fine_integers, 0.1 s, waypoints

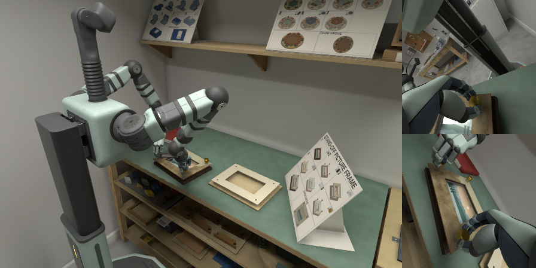R 349 -130 931, 0 0 -100, 91 41 1, 19, tips 12 23 104, 20 54 105, 5 54 105, -8 34 51. L 366 85 932, 0 1 -100, 80 59 1, 19, tips 13 -23 104, 20 -54 105, 6 -54 105, -9 -34 50. Base. Camera -343 -886 1617, 66 61 -43, 68 -74 -1
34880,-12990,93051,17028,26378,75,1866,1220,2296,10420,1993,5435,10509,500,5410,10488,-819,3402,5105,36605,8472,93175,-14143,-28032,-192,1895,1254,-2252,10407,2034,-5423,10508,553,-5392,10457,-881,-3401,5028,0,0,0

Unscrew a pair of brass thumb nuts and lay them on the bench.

34863,-12969,93070,16737,26564,76,387,1448,3942,9927,1837,4484,10226,487,4645,10165,-820,3400,4939,36584,8564,93159,-13771,-28201,-189,473,1421,-3896,9913,1882,-4579,10243,528,-4656,10177,-881,-3447,4952,-26,54,7
